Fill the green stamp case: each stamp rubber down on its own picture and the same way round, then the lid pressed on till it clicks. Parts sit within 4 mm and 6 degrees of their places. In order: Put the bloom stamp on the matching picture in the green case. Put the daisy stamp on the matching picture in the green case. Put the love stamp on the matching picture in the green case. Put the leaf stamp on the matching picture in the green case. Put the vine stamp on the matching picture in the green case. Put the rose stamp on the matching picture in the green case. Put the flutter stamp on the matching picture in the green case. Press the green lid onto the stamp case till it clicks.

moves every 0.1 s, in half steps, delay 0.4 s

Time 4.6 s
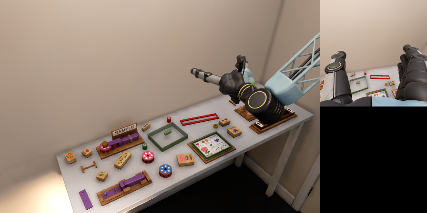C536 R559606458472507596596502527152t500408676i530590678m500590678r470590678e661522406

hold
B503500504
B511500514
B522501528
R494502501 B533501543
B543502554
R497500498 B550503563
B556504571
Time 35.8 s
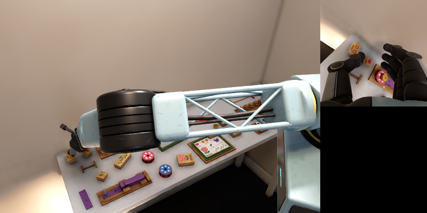C536 R405696456456565563548458577048t500463676i530535678m500534678r470535678e489579341

hold
R502508503
R504500502501500502500
hold
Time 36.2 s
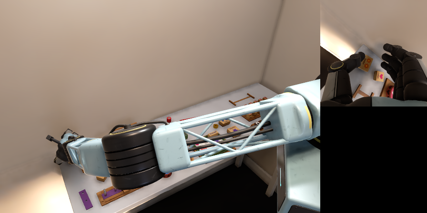C536 R393704453450559563545455577048t500463676i530535678m500534678r470535678e491597340

R501500502
hold
hold
hold
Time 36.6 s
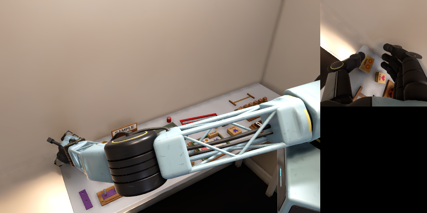C536 R394705453450558564545455577048t500463676i530535678m500534678r470535678e492599339

hold
R501500502
R502500503
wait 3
R501518497
R500538496500502500500t500504499i500498499m500498499r500498499
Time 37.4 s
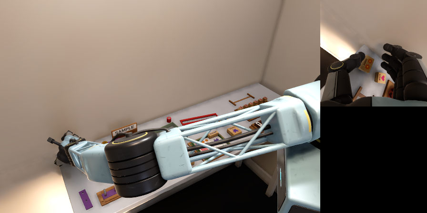C536 R394705454450558564545455577048t500463676i530535678m500534678r470535678e492599339

R501550497t500502500i500498500m500498500r500498500
R499544498502502499500i500499500r500499500
R502534499t500504499i500498500m500498500r500498500
R502522499t500501500i500499500m500499500r500499500
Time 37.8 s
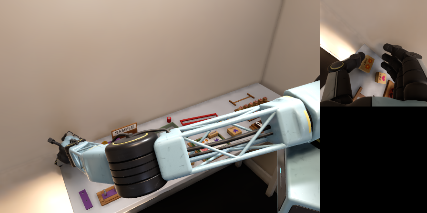C536 R394709453450559564546455577047t500464676i530534678m500534678r470534678e492602340

R500510500
R500502500t500499501
Rt500498501
Rt500500501i500498500m500498500r500498500
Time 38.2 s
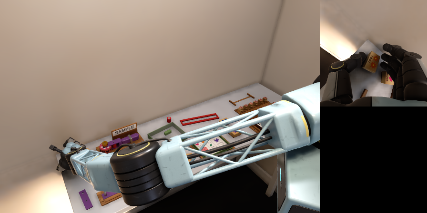C536 R394716453451558565546455576041t500467675i530532678m500532678r470532678e494610341

Rt500504500i500495500m500495500r500495500
Rt500507500i500492500m500492500r500492500
Rt500510500i500490500m500490500r500490500
Rt500510500i500489500m500489500r500489500
Rt500503500i500499500m500499500r500499500
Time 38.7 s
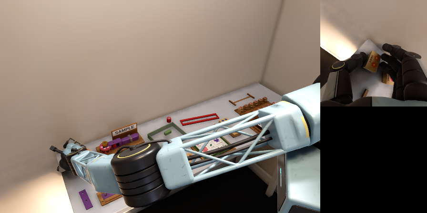C536 R394716453451558565546455576036t500469676i530529678m500529678r470529678e494610341

Rt500504498i500500499m500500499r500498499
Rt500506497i500501499m500499499r500497498
R500500500m500498499
Rt500506498i500497499m500496499r500493498
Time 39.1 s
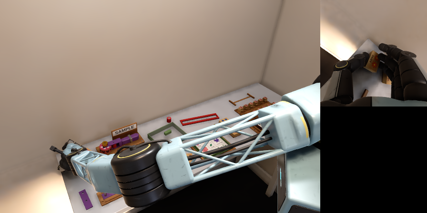C536 R394716453451558565546455576022t500476676i530520678m500521679r470523679e494610341

Ri500497500
Rm500496499
hold
hold
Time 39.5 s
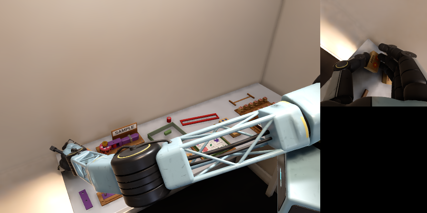C536 R394716453451558565546455576021t500478675i530520677m500522678r470525678e494610341

hold
R500476500
R505448501500496500500
R524418505500490500500
R552412510499484498500e491420461
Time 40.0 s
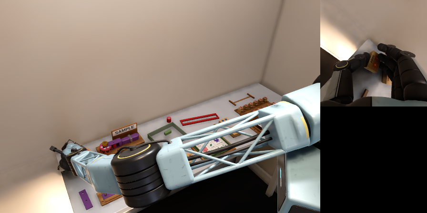C536 R394716453451558565546454576020t500478675i530519677m500521678r470524678e494610341

R580426514499480498500e502440451
R601452516499478498500e508474454
R615474519500478500500
R618488520500476500500
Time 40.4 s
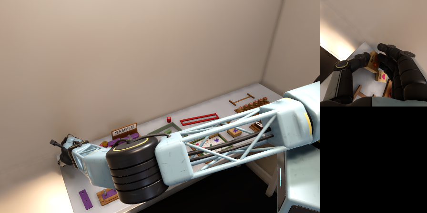C536 R398703454447558562541454579019t500478675i530518677m500520677r470524678e492598335

R619496522500474500500e511540487
R620500523500474500500t500505499m500499500r500492498e509550499
R621502522500474500500e508558514
R620502521500472500500e506558527
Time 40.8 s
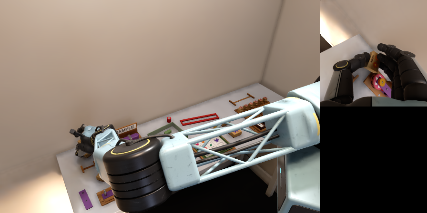C536 R420696457438558552528454584019t500478675i530518677m500519677r470524678e494595327

R619502522500470500500e506564538
R620504523500470500500e505568553
R620504523500470500500e496548574
R620502523500470500500e489528594
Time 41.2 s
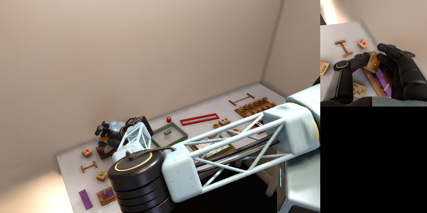C536 R446695461428558539510454588019t500477675i530518677m500519677r470524678e496605329

R620502523498470501500e486514612
R621504522498470501500e492522618
R619502522498470501500e503538618
R616502521500468500500e507532625
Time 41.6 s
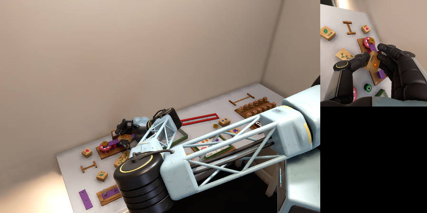C536 R466695464423558526494453588019t500477675i530518677m500519677r470524678e495614341

R613502520500470500500e511522632
R611502521498470501500e515516634
R596502519497474499500e519514618
R578502515497480499500e515492607
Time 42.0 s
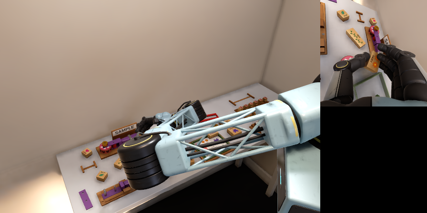C536 R490696468419558511477452585019t500477675i530518677m500519677r470524678e495620363

R564502514498484501500e508448618
R563502512498484501500e508418634
R568500514500482500500e519412641
R577500513500480500500e535432637
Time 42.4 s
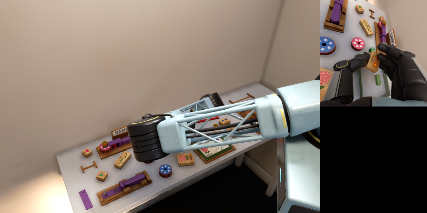C536 R510696471419558496462452579019t500477675i530518677m500519677r470524678e497621386

R582498515500480500500e545444631
R592502516499478498500e558456628
R602502520499476498500e567464625
R609506521499476498500e581474624
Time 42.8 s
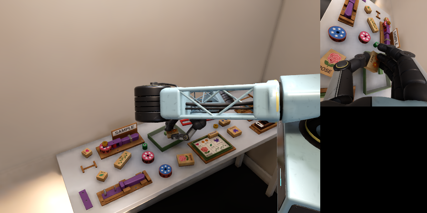C536 R524696473419557488454451574019t500477675i530518677m500519677r470524678e501605413

R615512519499476498500e589470622
R609522518499476498500e598470619
R601532518500478500500e602470610
R572540514500484500500e588476585
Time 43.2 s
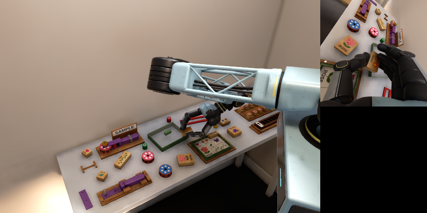C536 R544696476421557476444451567019t500477675i530518677m500519677r470524678e514598438

R543542510502488499500e565484557
R516530504501492497500e535494528
R505514501
hold
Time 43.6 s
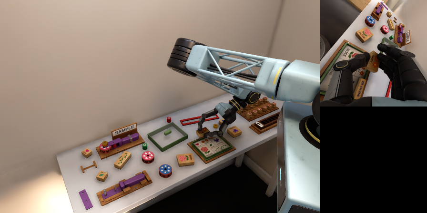C536 R561703479424556466437450560019t500477675i530518677m500519677r470524678e533592459

hold
Rm500500501r500491497
hold
hold
